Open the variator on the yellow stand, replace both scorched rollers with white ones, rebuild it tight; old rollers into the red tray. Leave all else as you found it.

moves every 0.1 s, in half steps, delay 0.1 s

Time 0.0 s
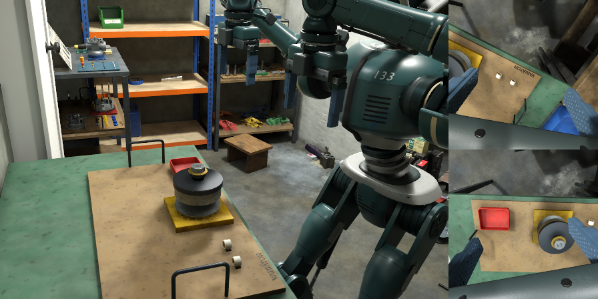C524 R513570518500600500556500417110e513528592 L547571455501600501555500417110e610533417

hold
B501502499
B502507498
B505513496
B508520494
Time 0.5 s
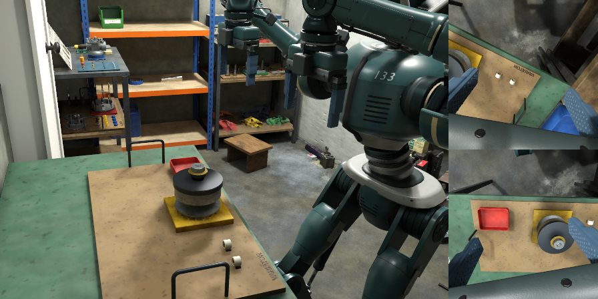C524 R513570516500600500556500417110e514528590 L547571453501600500555500416110e610533414

B510525492
B512530490
B513533489
B514535488
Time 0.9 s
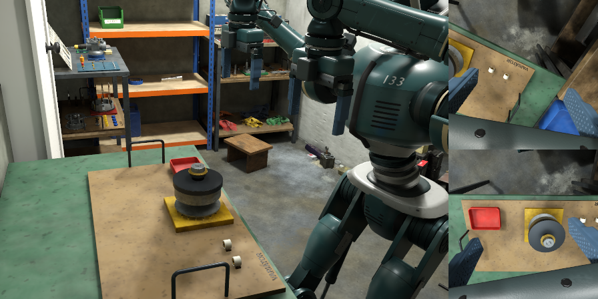C524 R515570508500600500554500416110e516528583 L547571443501600500553500415110e609533406

B513536488
B513535489
B513532489
B512528490
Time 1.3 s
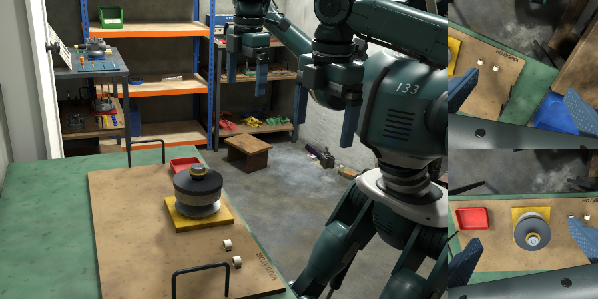C524 R518570495500600500551500414110e522528571 L548571430501600501550500413110e608533390

B509524492
B507519494
B505513496
hold
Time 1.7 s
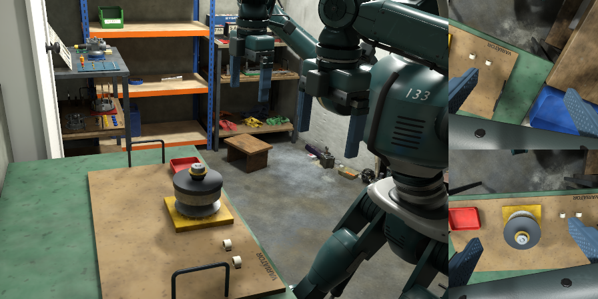C524 R519570487500600501549501413110e525528562 L548571421501600501548500412110e607533379

hold
hold
hold
hold
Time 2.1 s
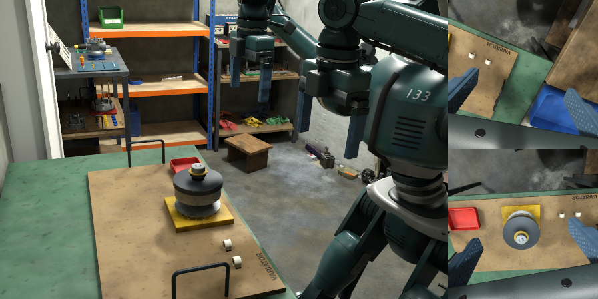C524 R519570487500600500549500413110e525528561 L547571421501600500548500412110e607533378

hold
hold
R477528497500516500488 L512500477
R456556492500532500476 L527500453
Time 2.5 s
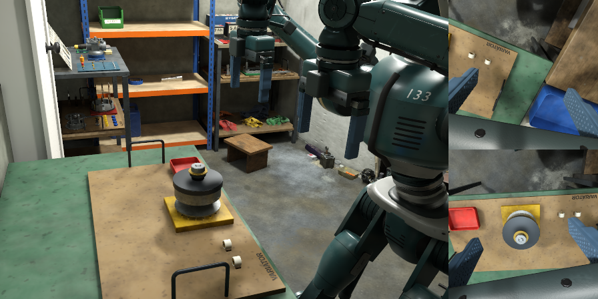C524 R519570487500600500548500412110e525528561 L548571421501600500548500412110e607533378

R443570491500540500500 L532500440
R443568491500540500475e483518489 L530500445499500502500
R445568492500540500500e484516487 L519500467
R445568492500540500481e483518484 L507500488498500499500
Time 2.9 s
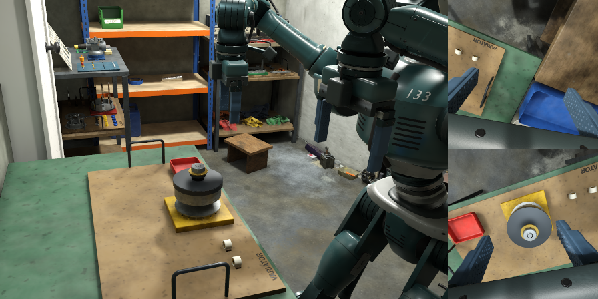C524 R507585485500600501521500402077e522532560 L554571409499600501548501412110e615537372

R442568493499540502500e481522483
R442568493499540502484e482522481
R445566492499538502500e482522477
R447562491500544500500e484522476
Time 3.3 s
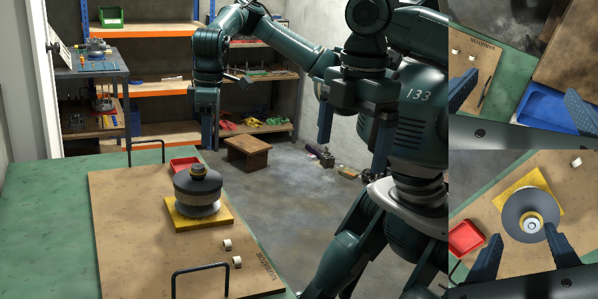C524 R495599483500600500492500400050e518536556 L554571409500600500548500412110e616537372

R467540495500570500500e493508482
R487516499500596500500e498502495
R501498498499612502500e501498503
R502498501499616502500
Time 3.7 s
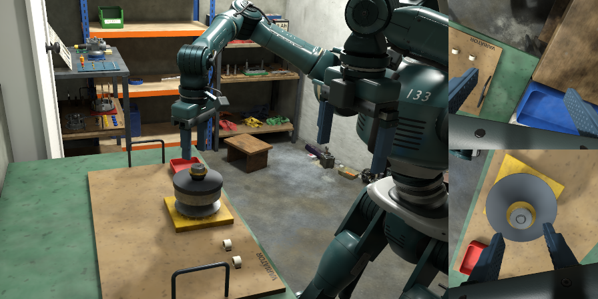C524 R490606482500600500441500419050e516539552 L554570409500600500548500412110e616537372

R500498500500616500500e500500500
R500500500500616500500
R500500500500616500500
R500500500500616500500e499502502
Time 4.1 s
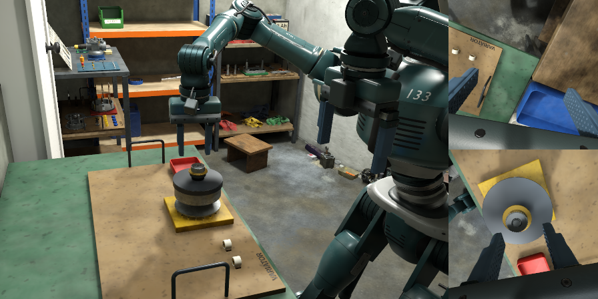C524 R490606482500600500400500490050e516538552 L554571409500600500548500412110e616537372

R501500498498616499500
R500502500498616499500e497508503
R500498500500616500500
R500500500500616500500
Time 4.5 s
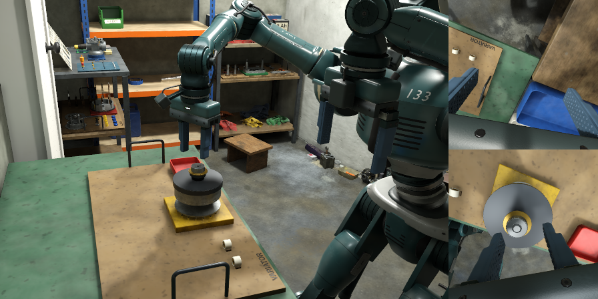C524 R490606482500600500426501567050e516538552 L554571409500600500548500412110e616537372

R500500500500616500500e499502502
R502500501500616500500
R499500502500616500500e497504501
R500498500500616500500
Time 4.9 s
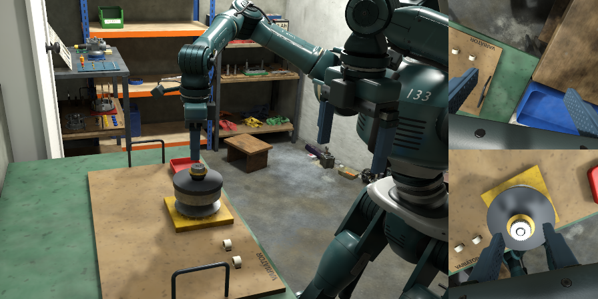C524 R490606482500600500500500600050e516538552 L554571409500600500548500412110e616537372

R500500500500616500500
R500500500500616500500e498504499
R501500498498616499500
R500502500498608499500 L500500500
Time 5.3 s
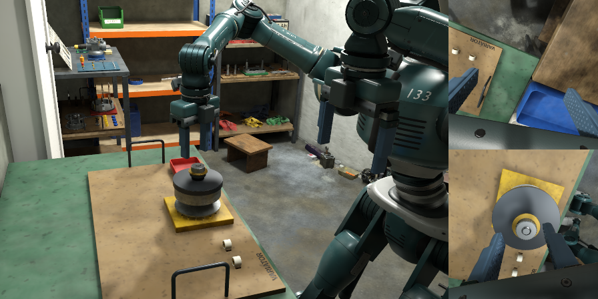C524 R490606482500600500574500567050e516538552 L554571409500600500548500412110e616537372

R500500500500570500500
hold
hold
hold
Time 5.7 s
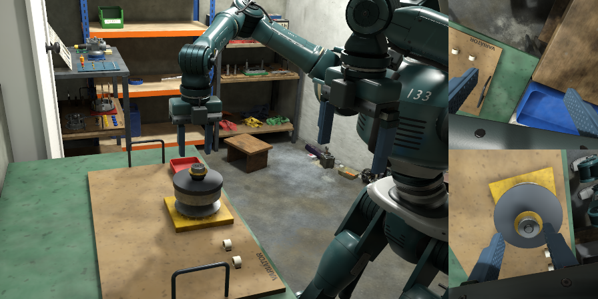C524 R490606482500600500595500531050e516537552 L554571409500600500548500412110e616537372

R508518497500508500497
R516538494501516498494
R513542495501522498500
R505534498500522500500
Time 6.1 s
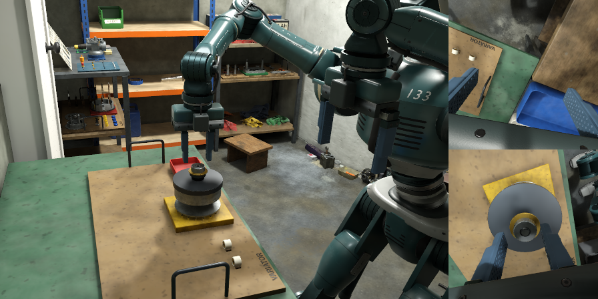C524 R492611481500600500597500524044e516538551 L554571409500600500548500412110e616537372

R501524498499516502500
R500516500500506500500
hold
hold
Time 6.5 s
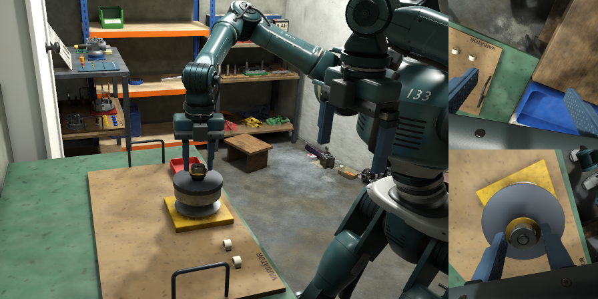C524 R492615481500600500599500515044e515539550 L554571409500600500548500412110e616537372

hold
R500500500500500500460
R500500500500500500460
R500500500500500500462
